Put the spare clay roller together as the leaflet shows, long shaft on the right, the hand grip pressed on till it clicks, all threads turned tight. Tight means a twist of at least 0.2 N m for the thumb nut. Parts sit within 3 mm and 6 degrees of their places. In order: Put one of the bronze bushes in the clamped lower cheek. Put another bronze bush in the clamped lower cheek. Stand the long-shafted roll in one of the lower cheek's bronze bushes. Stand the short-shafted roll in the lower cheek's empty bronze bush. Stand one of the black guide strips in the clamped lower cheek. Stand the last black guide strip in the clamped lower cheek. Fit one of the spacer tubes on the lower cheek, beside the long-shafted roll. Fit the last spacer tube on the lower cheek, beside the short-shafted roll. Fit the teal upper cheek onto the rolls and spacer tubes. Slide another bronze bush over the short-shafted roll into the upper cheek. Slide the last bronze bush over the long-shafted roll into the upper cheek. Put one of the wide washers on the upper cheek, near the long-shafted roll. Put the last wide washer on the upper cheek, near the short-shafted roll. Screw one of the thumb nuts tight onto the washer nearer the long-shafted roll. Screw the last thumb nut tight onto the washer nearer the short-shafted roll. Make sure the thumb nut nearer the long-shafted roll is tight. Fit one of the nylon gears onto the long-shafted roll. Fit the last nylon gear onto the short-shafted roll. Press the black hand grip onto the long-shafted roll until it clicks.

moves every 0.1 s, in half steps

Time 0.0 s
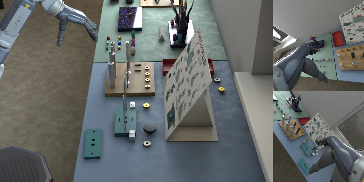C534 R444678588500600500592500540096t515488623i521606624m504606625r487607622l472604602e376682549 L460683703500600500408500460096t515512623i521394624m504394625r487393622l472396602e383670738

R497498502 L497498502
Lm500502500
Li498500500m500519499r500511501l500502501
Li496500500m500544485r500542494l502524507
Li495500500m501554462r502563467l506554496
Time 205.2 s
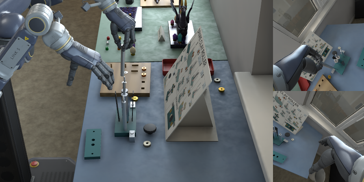C534 R462678522500600500600500499096t515488623i521606624m504606625r487607622l472604602e384683513 L482697610500600498414501550006t515466623i524446626m506444625r490457556l478459551e464661702

hold
hold
hold
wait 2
L497500502498500497500
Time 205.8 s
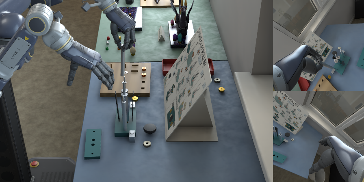C534 R462678522500600500600500499096t515488623i521606624m504606625r487607622l472604602e384683513 L482697610500600498414501550006t515466623i524446626m506444625r490457556l478459551e464661702

L496500500499500494500
L494500501499500494500
L492500502499500494500
hold
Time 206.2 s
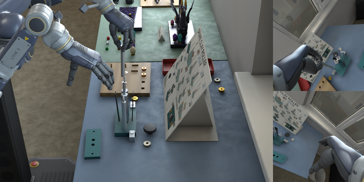C534 R462678522500600500600500499096t515488623i521606624m504606625r487607622l472604602e384683513 L482698610505600497414506550006t515466623i524446626m506444625r490457556l478459551e464661703

L498498504499500498500
L499498503
hold
Lt502490497i498507497m500506497
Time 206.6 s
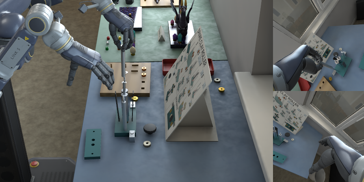C534 R462678522500600500600500499096t515488623i521606624m504606625r487607622l472604602e384683513 L482698610506600497414506550006t515466623i524446626m506444625r490457556l478459551e464661703

hold
hold
L497500502501500497500
L497502502502500496500
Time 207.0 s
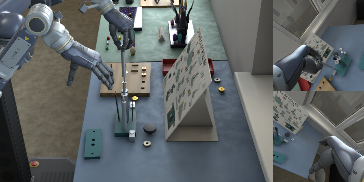C534 R462678522500600500600500499096t515488623i521606624m504606625r487607622l472604602e384683513 L482698610506600497414507550006t516466624i524446625m507444625r490457556l478459551e464661703

L497504502502500496500t500493498i499504498m499504498
L498506501
L498506501
L498506504m500503499
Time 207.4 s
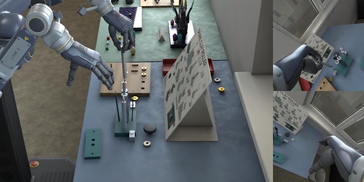C534 R462678522500600500600500499096t515488623i521606624m504606625r487607622l472604602e384683513 L482699610508600498414508550006t515466624i524446625m506444624r490457556l478459551e464661702

L498508504
L498498501t500490497i498505498m500504498
hold
hold
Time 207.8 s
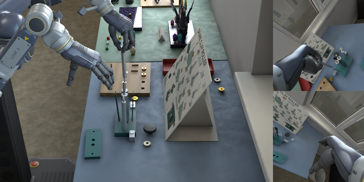C534 R462678522500600500600500499096t515488623i521606624m504606625r487607622l472604602e384683513 L482699610508600498414508550006t515466624i524446625m506444625r490457556l478459551e464661702

L498498504m500505498
hold
hold
L497496502
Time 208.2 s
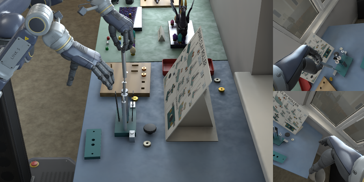C534 R462678522500600500600500499096t515488623i521606624m504606625r487607622l472604602e384683513 L482699610508600498414508550006t515466624i524446625m506444625r490457556l478459551e464661703

L497494502
L497492502
L498492504
L499494503
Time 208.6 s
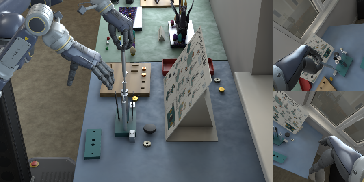C534 R462678522500600500600500499096t515488623i521606624m504606625r487607622l472604602e384683513 L482698610508600498414508550006t515466624i524446625m506444625r490457556l478459551e464661702

hold
hold
L497498502
hold
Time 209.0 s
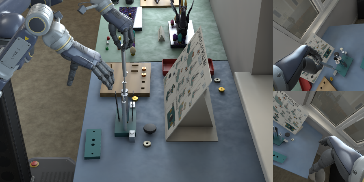C534 R462678522500600500600500499096t515488623i521606624m504606625r487607622l472604602e384683513 L482697610508600498414508550006t515466624i524446625m506444625r490457556l478459551e464661702

hold
hold
L498500501502500499500
L498504501503500501500
L498506501504500502500
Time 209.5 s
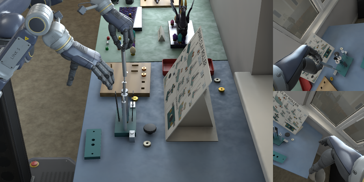C534 R462678522500600500600500499096t515488623i521606624m504606625r487607622l472604602e384683513 L482698610508600499414507550006t515466624i524446625m506444625r490457556l478459551e464661702

L497506502
L497504502
L497506502
L498508504
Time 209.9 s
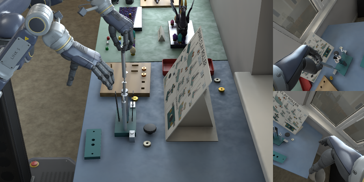C534 R462678522500600500600500499096t515488623i521606624m504606625r487607622l472604602e384683513 L482699610507600500414506550006t515466624i524446625m506444625r490457556l478459551e464661701

L498510504
L498498501t500489497
Li499505499m500505498
L499500503
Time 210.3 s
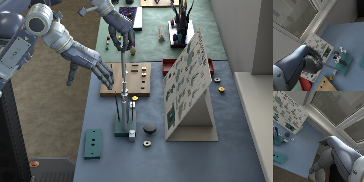C534 R462678522500600500600500499096t515488623i521606624m504606625r487607622l472604602e384683513 L482699610507600500414506550006t515466624i524446625m506444625r490457556l478459551e464661701

L498500504
hold
hold
L499498503
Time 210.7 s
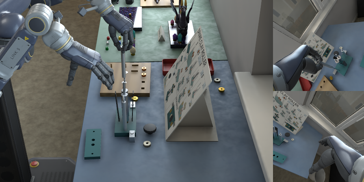C534 R462678522500600500600500499096t515488623i521606624m504606625r487607622l472604602e384683513 L482699610507600500414506550006t515466624i524446625m506444625r490457556l478459551e464661701

L499494503
L498492501
L497492502
L497494502
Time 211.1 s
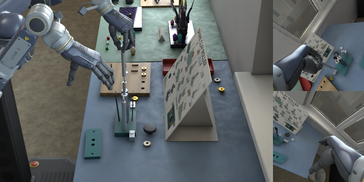C534 R462678522500600500600500499096t515488623i521606624m504606625r487607622l472604602e384683513 L482698610507600500414506550006t515466624i524446626m506444625r490457556l478459551e464661701

hold
hold
hold
hold
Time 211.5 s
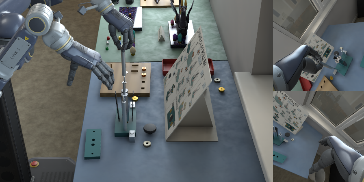C534 R462678522500600500600500499096t515488623i521606624m504606625r487607622l472604602e384683513 L482698610507600500414506550006t515466624i524446626m506444625r490457556l478459551e464661701

hold
hold
L498500504
L499500506494500499500
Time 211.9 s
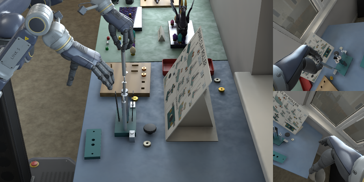C534 R462678522500600500600500499096t515488623i521606624m504606625r487607622l472604602e384683513 L482698610507600500414506550006t515466624i524446626m506444625r490457556l478459551e464661701

L499502506493500500500
L498506504494500501500
L498506501
L498506501
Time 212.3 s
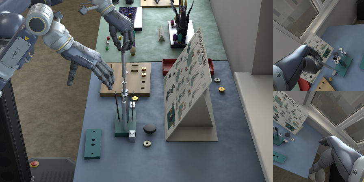C534 R462678522500600500600500499096t515488623i521606624m504606625r487607622l472604602e384683513 L482699610506600496414507550006t515466624i524446626m506444625r490457556l478459551e464663703

L497506502
L498508504
L498510504
L497508502
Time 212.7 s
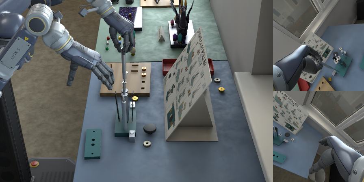C534 R462678522500600500600500499096t515488623i521606624m504606625r487607622l472604602e384683513 L482701610506600496414507550006t515466624i524446626m506444625r490457556l478459551e464664703

L498504501
hold
hold
hold
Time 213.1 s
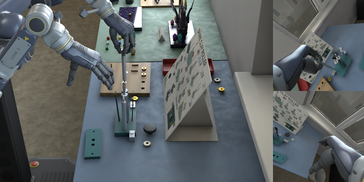C534 R462678522500600500600500499096t515488623i521606624m504606625r487607622l472604602e384683513 L482702610506600496414507550006t515466624i524446626m506444625r490457556l478459551e464664703

L498512504
L498528504
L498544504e504518502
L497556502e504518502
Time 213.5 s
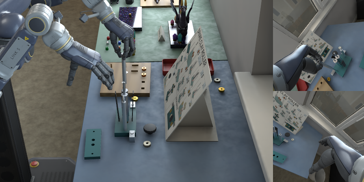C534 R462678522500600500600500499096t515488623i521606624m504606625r487607622l472604602e384683513 L482708610506600497414507550006t515466624i524446626m506444625r490457556l478459551e465667704

L498560501
L497560502
L497560502
L499560503
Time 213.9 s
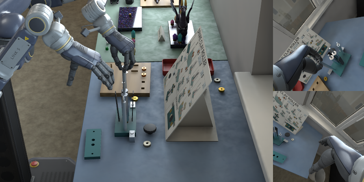C534 R462678522500600500600500499096t515488623i521606624m504606625r487607622l472604602e384683513 L482722610506600496414507550006t515466624i524446626m506444625r490457556l478459551e466674704

L498562504e503530498
L497560502e502524496
L497548502
L498536501t500492497i499504498m500504498
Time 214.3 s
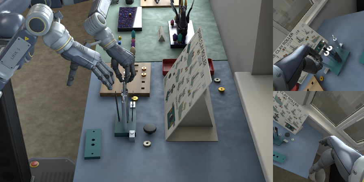C534 R462678522500600500600500499096t515488623i521606624m504606625r487607622l472604602e384683513 L482735610506600496414507550006t515466624i524446626m506444625r490457556l478459551e467680704

L499524503t500497499i500501499m500502499
L497516502t500501500i500499500m500499500
Lt500502500i500498500m500498500
L498500501t500503500i500497500m500497500
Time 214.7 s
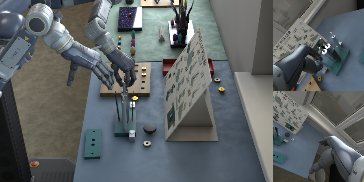C534 R462678522500600500600500499096t515488623i521606624m504606625r487607622l472604602e384683513 L482738610506600496414507550009t515468624i524444625m506442625r490457556l478459551e467682704

Lt500504500i500496500m500496500
Lt500505500i500491500m500493500r500502503l500501504
Lt500502500r500503504l500501503
L498496504r500502506l501502506
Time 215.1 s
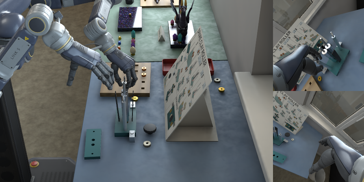C534 R462678522500600500600500499096t515488623i521606624m504606625r487607622l472604602e384683513 L482739610506600496414507550021t514472624i524436625m506436625r490459559l478460554e467682704

L498486504l501500503
L498474501l500500503
L497458499r500500502l500500502e499472498
L492446495t500505500i500495500m500495500r500500502
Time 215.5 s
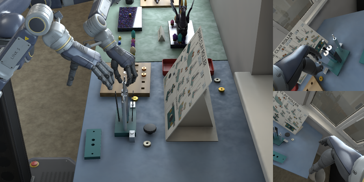C534 R462678522500600500600500499096t515488623i521606624m504606625r487607622l472604602e384683513 L482733610506600496414507550022t515472624i524435625m506434625r490460563l478460558e467679704

L484430482t500513500i500487500m500487500r500500502
L474424465t500521500i500479500m500479500r500500502l501500501
L465438444500496500500t501518500i500483500m500483500e500462432
L463460429500492500500e497470411
